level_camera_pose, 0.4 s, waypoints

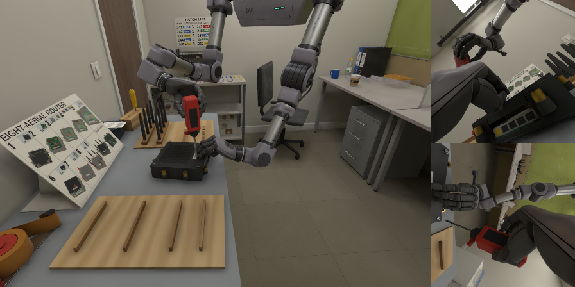R -80 252 684, 29 46 -84, 93 7 36, 36, tips 15 14 125, 22 65 125, 5 64 125, -12 63 122, -31 62 109. L -78 435 751, -93 38 -1, 38 93 0, 0, tips 16 -50 116, 21 -57 127, 5 -50 125, -11 -51 122, -29 -52 109. Base. Camera 1366, -2 47 88, 100 3 0
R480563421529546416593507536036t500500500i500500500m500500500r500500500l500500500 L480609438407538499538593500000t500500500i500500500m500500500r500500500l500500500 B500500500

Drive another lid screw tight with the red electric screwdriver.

R480556444523546415595506529021t502540488i498480492m500489496r500496499l499499500 L481609438407537499537593501000t497512505i500502499m500500499r499499500
